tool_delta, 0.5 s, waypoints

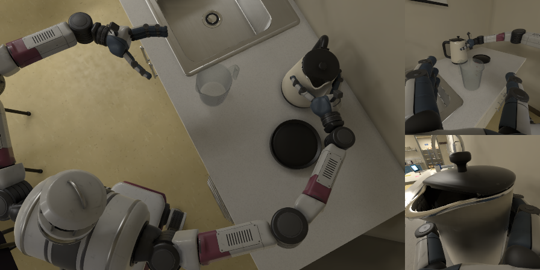R 374 997 410, -19 16 97, 98 0 19, 123, tips 0 -73 146, 23 66 147, 0 68 147, -23 70 146. L -149 909 452, 95 8 -31, -31 8 -95, 126, tips 0 76 145, 23 -74 147, 0 -74 147, -23 -74 147. Camera 1135, 0 98 21, 100 0 0

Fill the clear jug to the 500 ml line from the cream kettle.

R512499498500500500485t500530506i500487503m500482504r500480505 L500500500
